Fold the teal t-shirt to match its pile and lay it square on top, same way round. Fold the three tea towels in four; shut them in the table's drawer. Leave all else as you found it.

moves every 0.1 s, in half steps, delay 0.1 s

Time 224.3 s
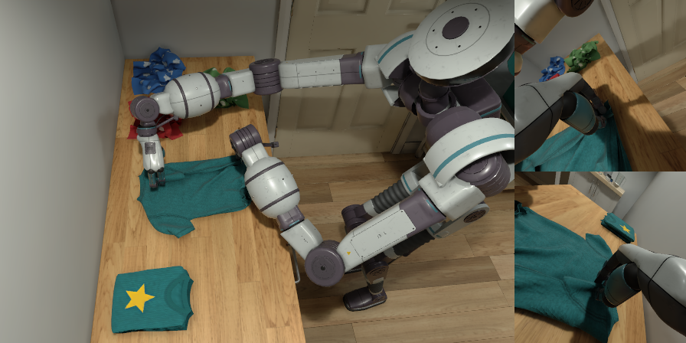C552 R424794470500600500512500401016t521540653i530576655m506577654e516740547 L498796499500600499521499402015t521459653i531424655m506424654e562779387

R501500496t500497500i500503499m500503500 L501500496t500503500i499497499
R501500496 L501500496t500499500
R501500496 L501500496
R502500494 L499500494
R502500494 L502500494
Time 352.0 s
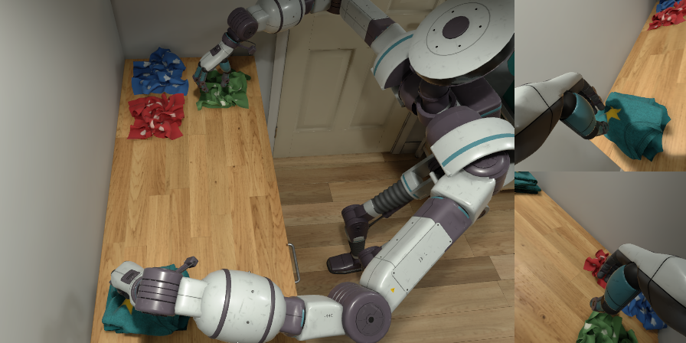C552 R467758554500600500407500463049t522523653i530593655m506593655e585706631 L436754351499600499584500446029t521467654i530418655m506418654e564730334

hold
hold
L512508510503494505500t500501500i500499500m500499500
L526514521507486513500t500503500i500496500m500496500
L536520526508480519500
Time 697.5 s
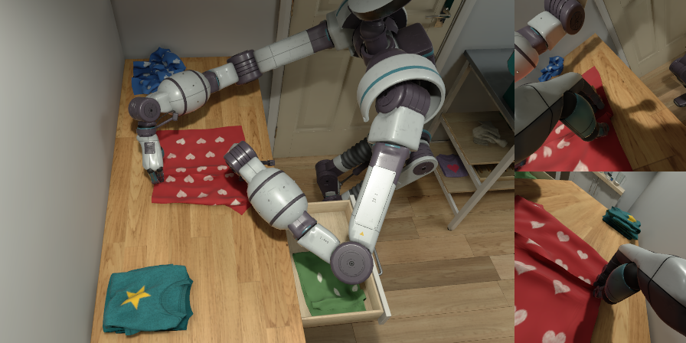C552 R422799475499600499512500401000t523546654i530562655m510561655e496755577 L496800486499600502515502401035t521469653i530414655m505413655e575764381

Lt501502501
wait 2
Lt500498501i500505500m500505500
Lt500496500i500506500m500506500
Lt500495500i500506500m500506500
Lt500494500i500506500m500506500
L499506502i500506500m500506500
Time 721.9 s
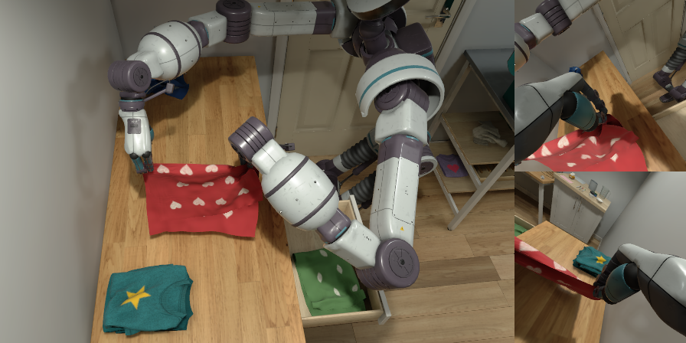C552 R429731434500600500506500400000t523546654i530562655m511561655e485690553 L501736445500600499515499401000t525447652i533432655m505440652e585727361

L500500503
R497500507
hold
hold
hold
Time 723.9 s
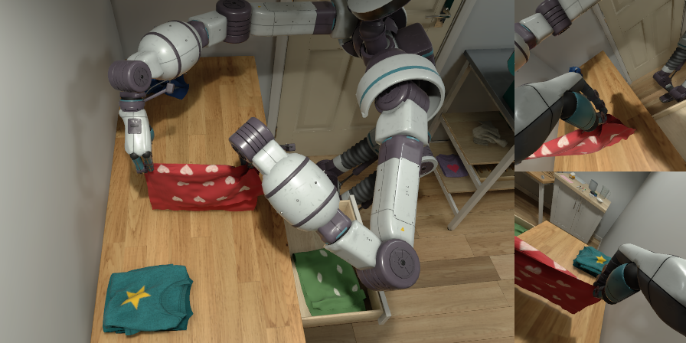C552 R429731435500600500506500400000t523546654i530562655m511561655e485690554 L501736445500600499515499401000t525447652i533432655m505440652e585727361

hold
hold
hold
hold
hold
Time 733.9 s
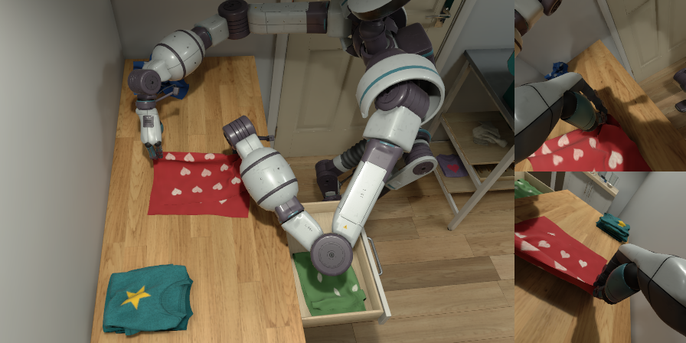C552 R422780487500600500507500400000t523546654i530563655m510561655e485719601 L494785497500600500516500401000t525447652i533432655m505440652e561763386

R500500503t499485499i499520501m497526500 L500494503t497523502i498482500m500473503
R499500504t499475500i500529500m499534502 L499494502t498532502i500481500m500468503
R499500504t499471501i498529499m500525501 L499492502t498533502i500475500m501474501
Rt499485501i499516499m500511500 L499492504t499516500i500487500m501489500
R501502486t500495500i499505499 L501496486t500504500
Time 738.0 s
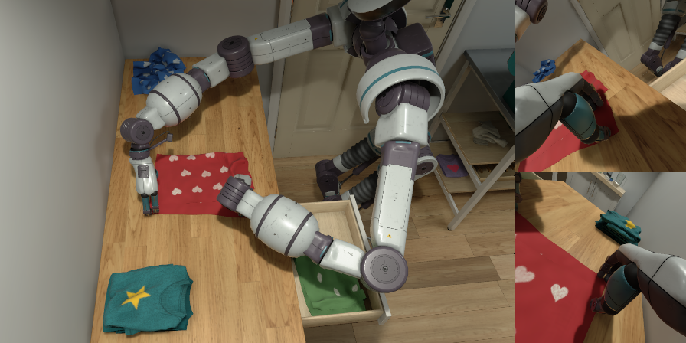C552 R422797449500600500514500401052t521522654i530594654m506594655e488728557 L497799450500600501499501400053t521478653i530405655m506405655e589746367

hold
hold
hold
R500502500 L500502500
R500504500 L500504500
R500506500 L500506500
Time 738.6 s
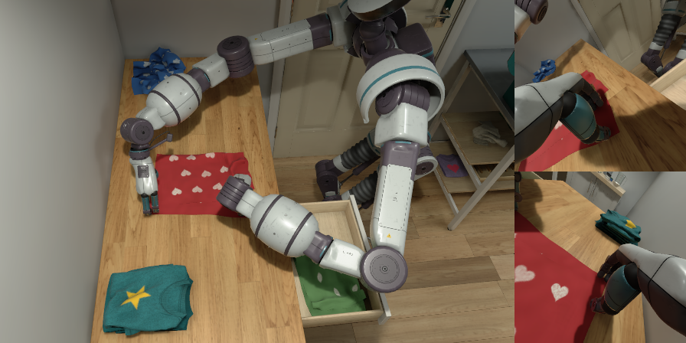C552 R422798449500600500514500401052t521522654i530594654m506594655e488728558 L497799450500600501499501400053t521478653i530405655m506405655e588746367

R500506500 L500506500
R500508500 L500506500
R500508500 L500506500
L500506500
L500506500
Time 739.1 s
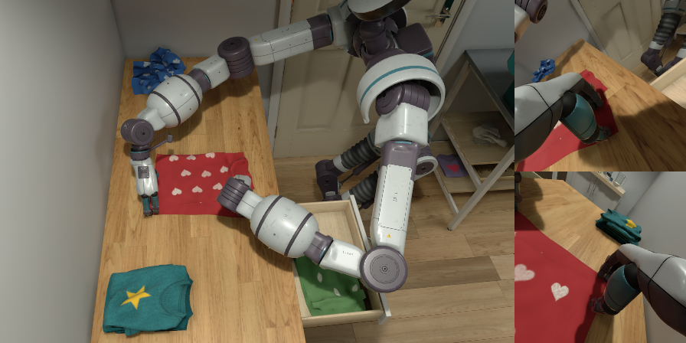C552 R422799449500600500514500401052t521522654i530594654m506594654e488729557 L497800450500600501499501400053t521478653i530405655m506405655e589746367

hold
L498508499
hold
Rt500500499
Li500501500
Rt500504500i500497500m500497500 L500506500t500495500i500503500m500504500
R499508502i500496500m500495500 Lt500494500i500505500m500505500
Rt500504500 Lm500505500
Rt500504500i500496500m500495500 Lt500495500i500505500m500505500
Rt500504500i500496500m500495500 Lt500495500i500505500m500505500
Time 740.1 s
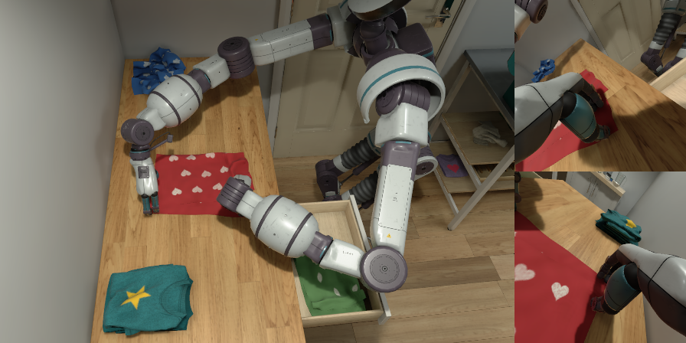C552 R422799449500600500514500401046t521524653i530591654m506590654e488729557 L497800450500600501499501400046t521475654i530409655m506410655e588747367

R498508499t500504500 Lt500495500i500505500m500505500
Rt500505500i500496500m500496500 L498506499t500494500i500505500m500505500
Rt500505500i500496500m500496500 Lt500494500i500505500m500505500
Rt500505500m500496501 Lt500494500i500505500m500505500
Rt500506499i500496500m500496500 Lt500493499i500505500m500505500
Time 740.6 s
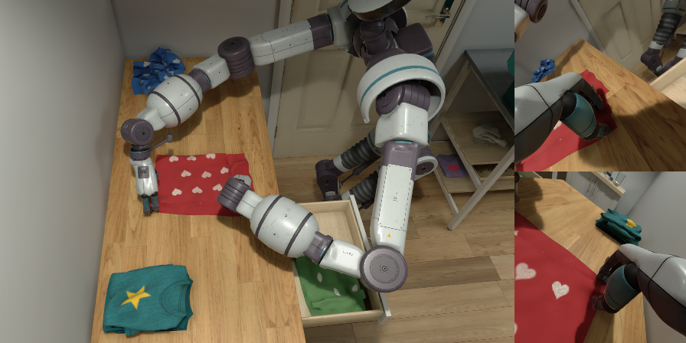C552 R422799449500600500514500401037t522528653i530586654m506584654e488729557 L497800450500600501499501400034t521471654i530415655m506418655e588746367

Rm500495500 Lt500493499i500506500m500505500
Rt500505500i500496500m500495500 L500506500t500493499i500506500m500505500
Rm500496500 Li500506500m500505500
Rt500503500i500497500m500495500 Lt500496500i500506500m500505500
Rt500505500i500497500m500495500 Lt500496500i500506500m500505500
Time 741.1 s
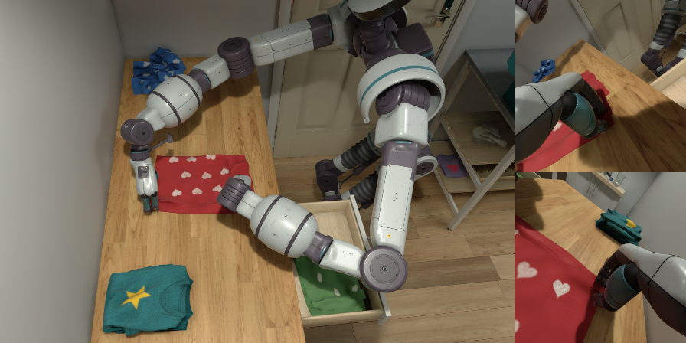C552 R422799449500600500514500401026t522533653i529581654m506578654e488729557 L497800451500600501499501400020t521463653i530421655m506425655e588747367

Ri500497500m500495500 Lt500496500i500507500m500505500
Rt500505500i500497500m499495500 Lt500496500i500507499m500505500
Rt499506499i500497500m499495500 Lt500496500i500507499m499505500
Rt499507499i500496500m500495500 Lt500496500i500507499m499505499
Rm500495500 Lt500494500i500502500m500506500
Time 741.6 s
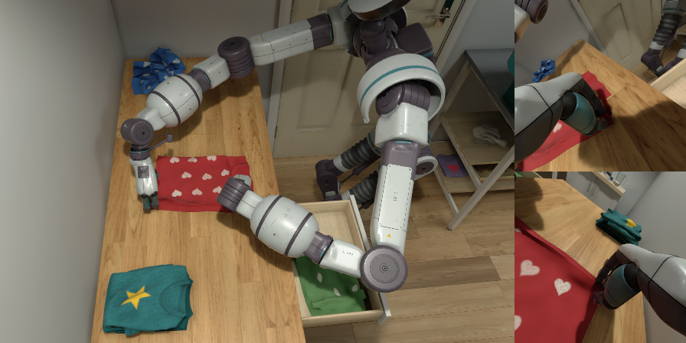C552 R422799450500600500514500401017t522536654i529576654m506570654e488729557 L497800451500600501499501400007t521458653i530429655m506432655e588747367

Rt500505500i501497500m500495500 Lt501496499i500501499m500506499
Rt500505500i501497500m500495500 Lt502486496i500510497m501505498
Rt500505500i500497501m501500500 Lt504474490i499520493m501508495
Rt500507500i500497501m500501500 Lt505466485i499525490m501511494
Rt500507500i500495500
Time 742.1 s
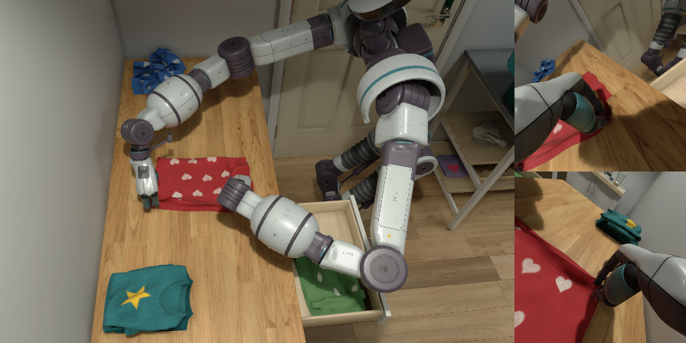C552 R422799449500600500514500401005t522542654i530571655m506564655e488729557 L497800450500600501499501400000t521453653i530435654m506438654e588747367

Rt500508499i500493499 L498506499t505466485i499522489m501511494
R501508498t500509499i500493500 Lm502511494
Rt500509499i500494500 L498508499t506466485i500523489
Rt500506498i500496499m500498499 Lm502512494
Rt501520493i499488495m501492497
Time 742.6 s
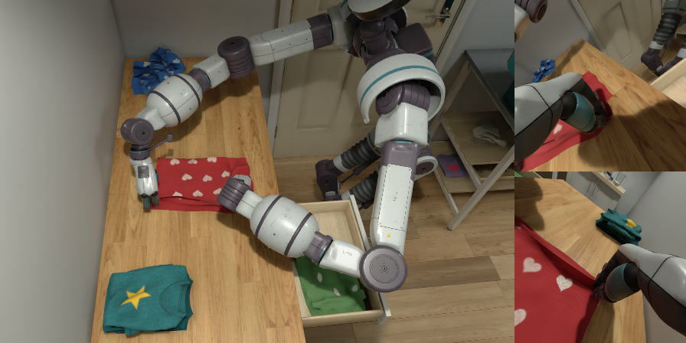C552 R422798450500600500514500401001t522545655i530567656m505566655e488729557 L497800451500600501499501400000t520453653i530437654m505438654e588747367

Rt503533487i498481492m501488495 L500506497
R498508499t505543481i498476488m501486493 Lt505466485
Rm501488494
hold
hold
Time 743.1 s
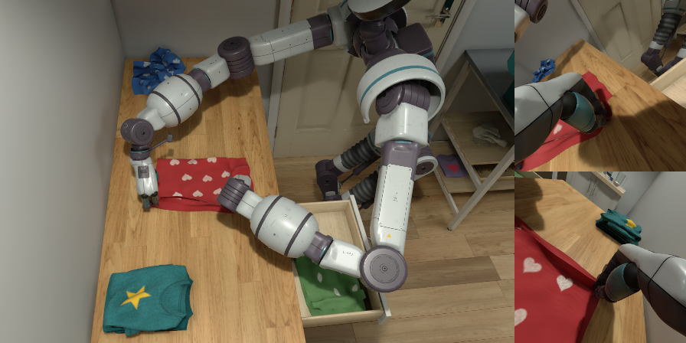C552 R422798450500600500514500401000t521547654i530564655m505562654e488729557 L497800450500600501499501400000t520453653i530437654m506438655e588747367

Rt505540482i498475488
hold
hold
R498510499
L500508500
R498508499
hold
hold
L500506497
hold
hold
hold
L500508500
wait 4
R499494502 L500492500
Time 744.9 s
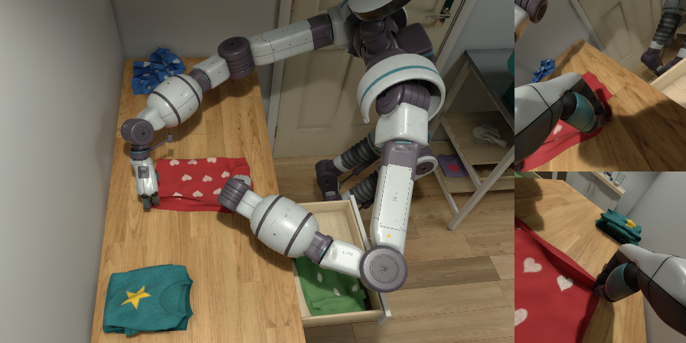C552 R422798449500600500514500401000t520548654i530564655m506562654e488729557 L497800451500600501499501400000t520453653i530437654m506438655e588747367

R499480502 L500476500
R499468502 L500464500
R502462501 L502462501
R502460501 L503462503
R502460501 L502460501
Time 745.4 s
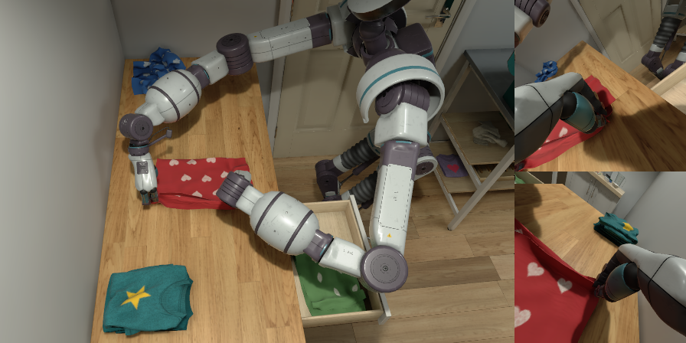C552 R422792450500600500514500401000t520548654i530565655m506562654e487727559 L497793451500600501499501400000t520453653i530437654m506438655e588745366

R502448501496502499500e491474524 L502446501503500500500
R502430501493504499500 L500430503507498501500
R500418503490506500500 L502418504510496500500
R504418501490504500500 L506418505511496499500
R503420503490504500500e491472534 L505420504508496499500
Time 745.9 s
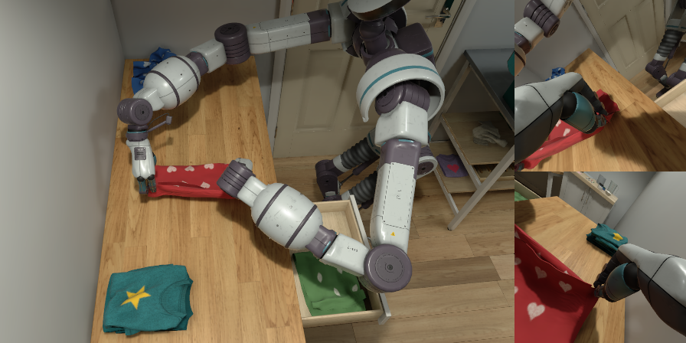C552 R422776450500600495511495401000t520548654i530565655m506562654e485720565 L498777452499600506500506400000t520453653i530437654m506438655e587740364

R502418501490504497500e492468529 L503420503508496499500
R502422501490506497500e493470528 L502422504510496500500
R502420501490506500500e494474526 L502420504510496500500
R503418500490506500500e496472525 L502420504510496500500
R502418501488504498500e495474519 L502420504511496499500
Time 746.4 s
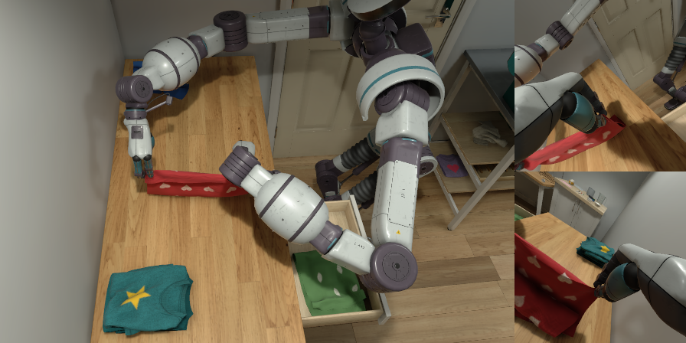C552 R423755450500599486506486401000t520548654i530565655m506562654e483713573 L498756453499599514504514401000t520453653i530437654m506438655e587734362

R503420500490504497500e498472519 L502420504511498499500
R503422500491504498500e497472516 L503420503508496499500
R503418490490504500500e496470505 L506420492510496500500
R506416479490502500500e499474494 L509418482510496500500
R510416472490500500500e500470487 L511416473512498502500
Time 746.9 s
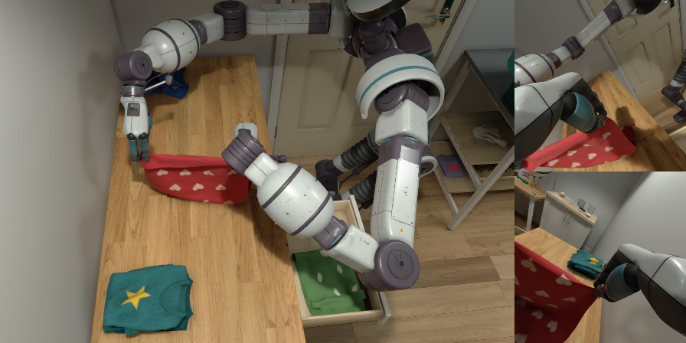C552 R424736449501598479503479402000t520548654i530565655m506562654e482705577 L499737453498598521507521403000t520453653i530437654m506438655e586729361

R511416468490500500500e501468486 L510416472510498500500
R508416471487502500500e498470486 L509418473511496499500
R508418471487502500500e500470484 L507418475511496499500
R507418472490500500500 L510416475512498502500
R509416469490500500500 L510416475512498502500
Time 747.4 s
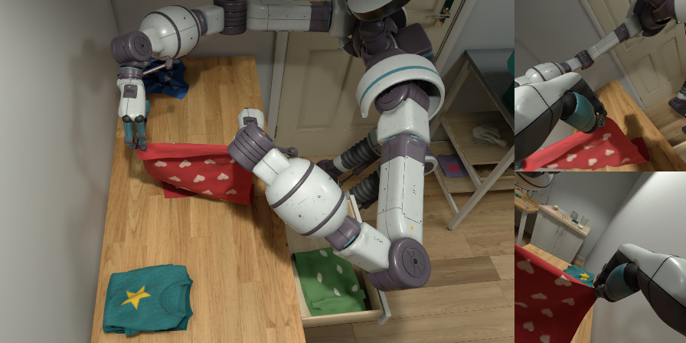C552 R426715441501595469502469405000t520548654i530564655m506562654e482698574 L501716447497595530509531405000t520453653i530437654m506438655e589722359

R509416469489502501500 L510418472510496500500e501478496
R508416471487502500500 L509418473510496500500e501478496
R509416473487500500500 L510418475510498500500e501480496
R507420475490500500500 L509422476510498500500
R507452482 L505450484507498501500
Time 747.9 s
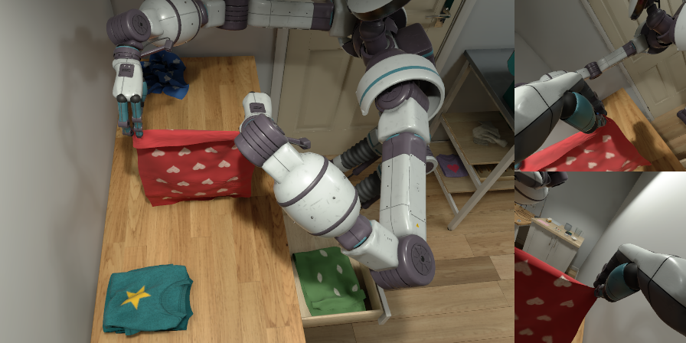C552 R429693433501592460502460408000t520548654i530564655m506562654e483690568 L503694441495592539511539409000t520453653i530437654m506438655e590716358

R503480490497500500500 L502482494
hold
R496502502
L499500502
hold
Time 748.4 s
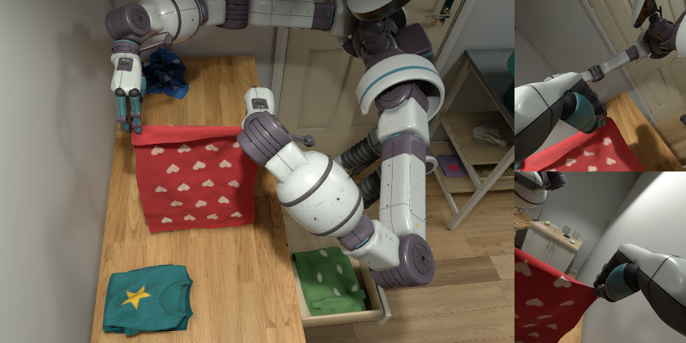C552 R429686431501591458501458409000t520548654i530564655m506562654e483687565 L504688439494591542512542410000t520453653i530437654m506438655e589715358

hold
R500502503 L500502503
R499510514e498498522 L497512516498500499500
R496520527503502500500e496502530 L496520530497500497500
R494524536504502501500 L496526540496498499500
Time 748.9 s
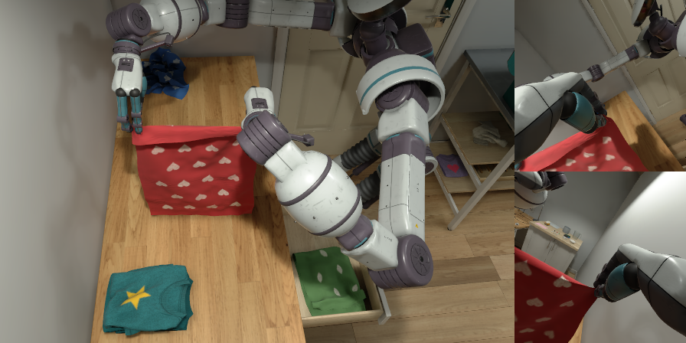C552 R429688432501591458501458409000t520548654i530564655m506562654e483687567 L504689440495591541512541410000t520453653i530437654m506438655e588716358

R496526537506500499500 L496524540496498499500
R497526536 L497528539496500499500
R498526534506500499500 L496526537496500499500
R496534540507500501500 L495532542494498501500
R495538545507500501500 L495536547494498501500
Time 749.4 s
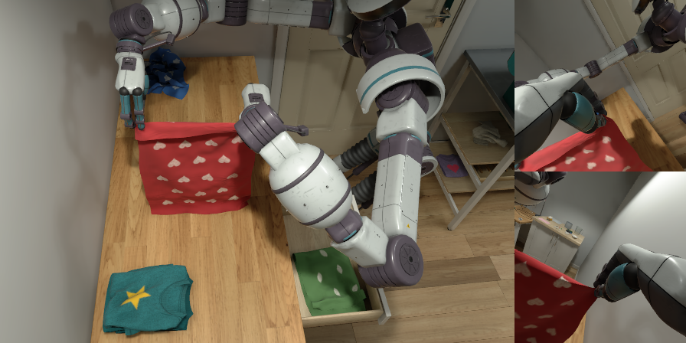C552 R428694442500593462501462407000t520548654i530564655m506562654e482690575 L503696450495593537513537408000t520453653i530437654m506438655e584719359

R494540549506500499500e499514543 L495540550493500499500
R494538549506500499500e499512540 L494540549
R492540548507498501500e501510540 L492540548496500499500
R494544546507498501500 L494542549493500499500
R494546552508500499500 L493546553493500499500
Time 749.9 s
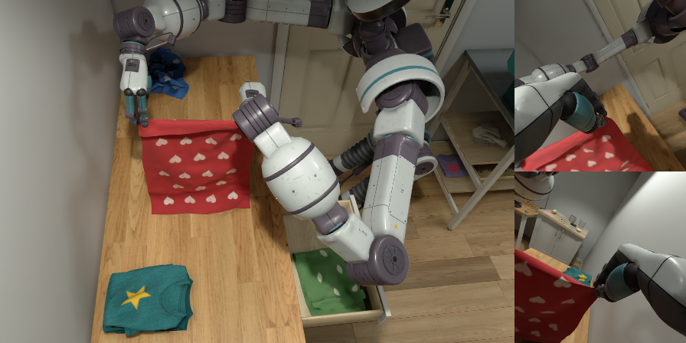C552 R427705454500595468501468405000t520548654i530564655m506562654e482694586 L501706463496595532513532406000t520453653i530437654m506438655e578723362

R494554559508500499500 L494552559493500499500e467518515
R492556561508500499500 L494556562493500499500
R492556561508500499500 L494556562493500499500
R494556559508500499500 L492556561493500499500
R492556558507500501500e508518545 L492556561493500499500
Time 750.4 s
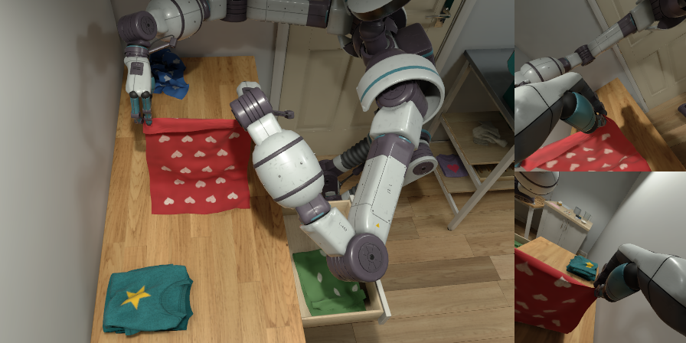C552 R425719469500597474501474403000t520548654i530564655m506562654e483700597 L500720478497597525513525404000t520453653i530437654m506438655e568729366

R492556558507500501500 L494556562493500499500
R494556559508500499500 L494556562493500499500
R495558560508500499500 L494556562493498499500
R494556559508500499500 L491556562493498499500
R492558561510500500500e510514536 L491556562492500501500
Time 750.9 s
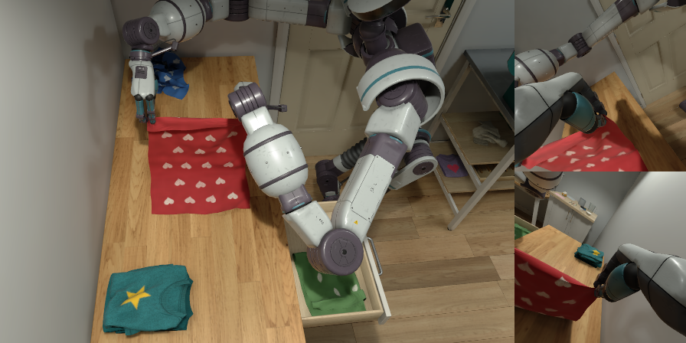C552 R423733485500598481501481402000t520548654i530565655m506562654e485706608 L498735493498598519514519403000t520453653i530437654m506438655e557737374

R494556559510498500500e511510534 L494556562492500501500
R494554559510500500500e511510534 L494556562490500500500
R494556559511500499500e512512533 L494556562490500500500
R492556558510500500500 L491556562490500500500
R492554558510500500500 L491554562491500498500
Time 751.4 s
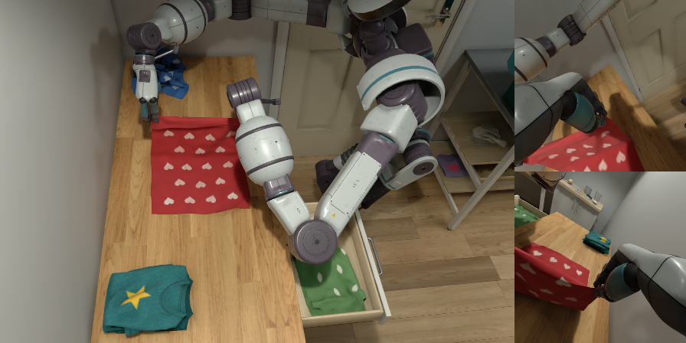C552 R422746499500599488501488401000t520548654i530565655m506562654e488710617 L496748507499599511514511402000t520453653i530437654m506438655e544745385

R494556559511500499500 L494554562491500498500
R494554559511500499500 L494556562490500500500
R494556559510500500500 L494556562492500501500
R494556559510500500500e513508528 L491554562492500501500
R493552556 L492550558
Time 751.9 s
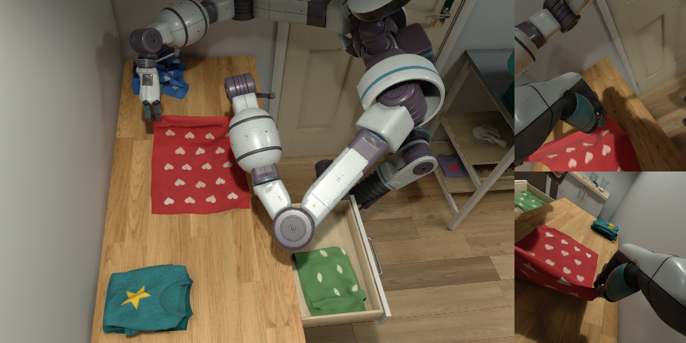C552 R420762515500600498501498400000t520548654i530565655m506562654e491714624 L494763524500600502514502401000t520453653i530437654m506438655e533752399

R493546553 L493548556
R494546552 L496546553e484524539
R495546555 L494546552
R493544553 L494544552
R493546553 L493546553
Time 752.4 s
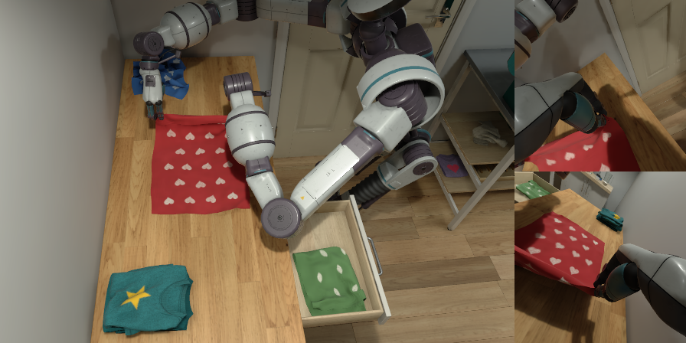C552 R418774529500600500501500400000t520548654i530565655m506562654e495719631 L492776538500600500514500401000t520453653i530437654m506438655e528758410

R493546553e517516524 L493546553
R495546555e517514524 L493546553
R495546555e517516524 L494546552
R497544549e515518520 L494542549
R498528532 L496526533
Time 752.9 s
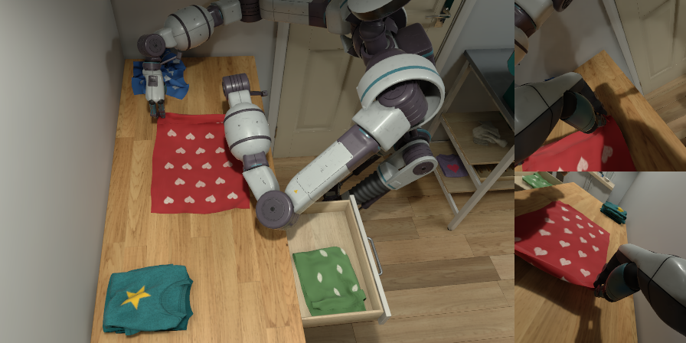C552 R416786543500600500501500400000t520548654i530565655m506562654e499724638 L491788552500600500514500401000t520453653i530437654m506438655e525765422

R497508513
hold
L503500497
hold
hold
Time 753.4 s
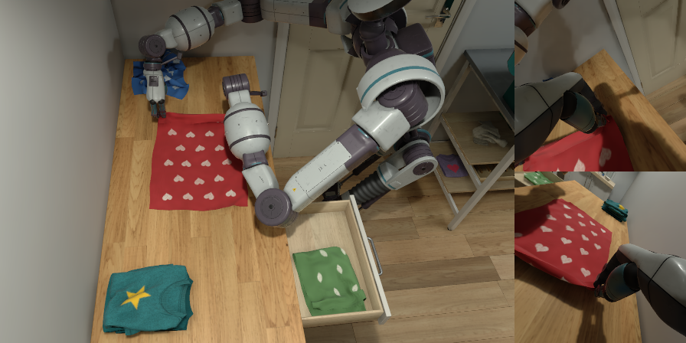C552 R416788546500600500501500400000t520548654i530565655m506562654e500725639 L490790555500600500514500401000t520453653i530437654m506438655e524767425

hold
L500502500
hold
hold
hold
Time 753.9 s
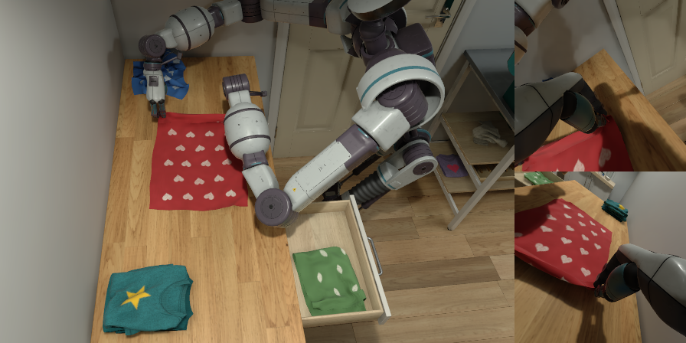C552 R416788546500600500501500400000t520548654i530565655m506562654e500725639 L490790555500600500514500401000t520453653i530437654m506438655e525768425

hold
R500496500t505538483i499476489m501491495 L500496503t505467485i499521490m501511493
R499492502t503520492i500492496m500504499 L500490503t503484493i500505496m500498498
R500488503t501488499i500519500m500522501 L500488503t501513500i500484500m500479501
R499490504t501471500i500533500m500533501 L500488503t501533501i500465501m500466501
R500490503t502464500i499536499m501529500 L499490504t501538502i499468501m500471501
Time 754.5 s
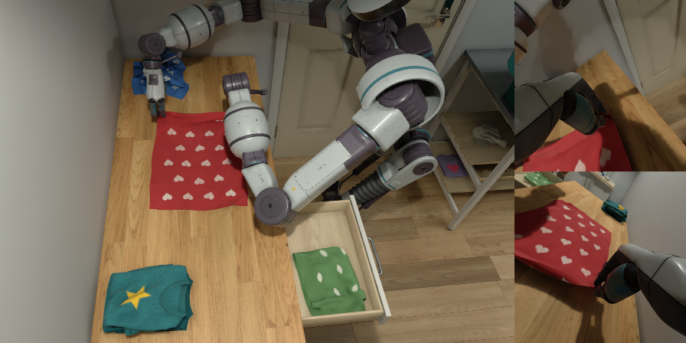C552 R416787546500600500501500400007t521546653i530573655m506575654e500725639 L490788555500600500514500401008t521455652i530429654m506426655e524767426

R499490502t500473500i500523499m500518500 L497488503t500525500i500475500m500483499
R500490503t500488499i500508499m500510500 L497490503t500508499i500490499m500490499
R499490504 L499490502t500501500
R499490504 L500490503
R500490497 L500490497
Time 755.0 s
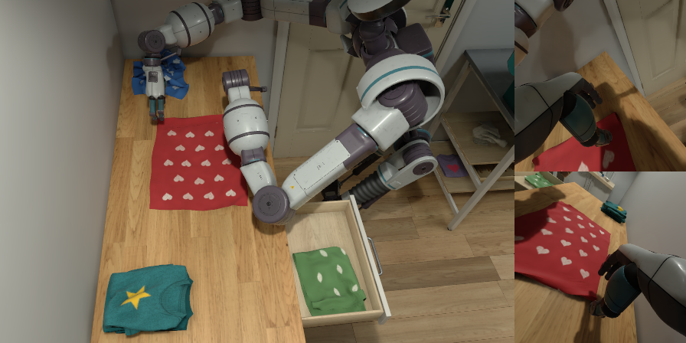C552 R416784547500600500501500400068t521514653i530602654m506602655e501724640 L490786556500600500514500401068t521487653i530397654m505398654e523766427

R503494471500498500500 L503494471
R506498441500496500500e482500468 L506498441
R507500421500496500500e477498458 L509500422i500501500
R507500418500496500500e477498456 L510500418
R507502421e478502454 L507502421
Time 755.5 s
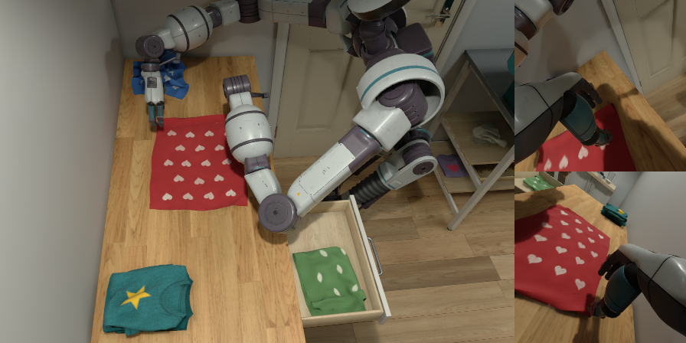C552 R417783535500600500503500400068t521513653i530602654m506602654e498723635 L491785545500600500514500401069t521487653i530398654m505398654e527764418

R507500424500496500500e479502452 L507500424
R507500424500496500500e480504451 L509502425
R509502422500496500500e480502451 L509500422
R507502421499496502500e480502448 L507500421
R507500424e480500448 L509500422
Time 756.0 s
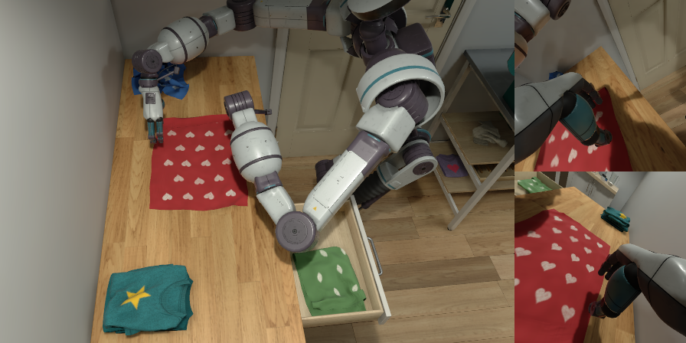C552 R419783516500600500506500400068t521513653i530602654m506602654e492724622 L493785525500600500514501401068t521487653i530398654m505398654e538761401

R507502424500496500500e483502445 L507502424
R507502424500496500500e482502442 L507502424
R507502421500496500500e485502439 L507500424
R508500427e488500444 L508500427
R505500453499498502500e492500465 L505500453
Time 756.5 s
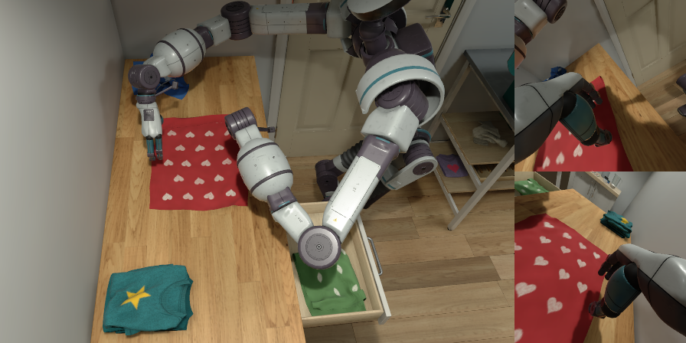C552 R420784498500600500509500400068t521513653i530602654m506602654e488724608 L495785507500600501514501401068t521487653i530398654m505398654e552754385

L502500481
hold
hold
hold
hold
